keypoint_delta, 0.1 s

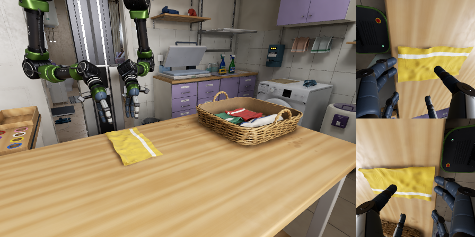R -309 298 754, 24 96 -14, -51 24 83, 78, tips 0 -48 146, 12 47 147, -12 46 147. L -211 299 813, 1 96 -28, 51 -25 -83, 78, tips 0 48 145, 12 -47 147, -12 -47 146. Base. Camera 1263, 0 36 93, 100 0 0

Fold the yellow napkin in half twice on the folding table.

R472513550516476473516504473t500500500i500500500m500500500 L470513548515476473515504473t500500500i500500500m500499500 B500500500
